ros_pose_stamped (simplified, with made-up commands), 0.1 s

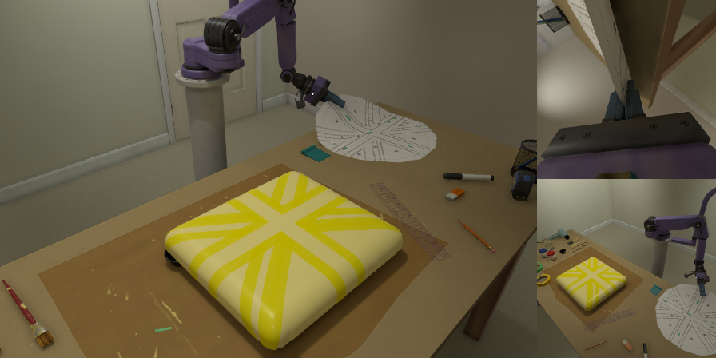R 324 359 59, 83 30 -47, -53 17 -83, 6. Camera 750 -937 607, -41 73 -54, 87 49 1
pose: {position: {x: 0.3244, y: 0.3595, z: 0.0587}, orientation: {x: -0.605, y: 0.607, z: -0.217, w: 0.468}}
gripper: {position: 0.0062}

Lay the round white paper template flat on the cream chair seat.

pose: {position: {x: 0.3251, y: 0.3592, z: 0.0622}, orientation: {x: -0.604, y: 0.606, z: -0.217, w: 0.469}}
gripper: {position: 0.0000}
